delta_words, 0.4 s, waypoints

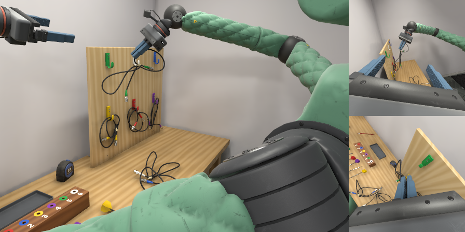R -148 53 1032, -71 70 -9, -52 -43 74, 4. L -308 -15 715, 59 7 81, 76 31 -58, 110. Base. Camera 522, 1 27 96, 100 -5 0

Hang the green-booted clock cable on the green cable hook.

R left 48 up 20 near 10 tipaway 6 ccw 15 tipleft 2 close 4 L left 1 near 1 tipaway 0
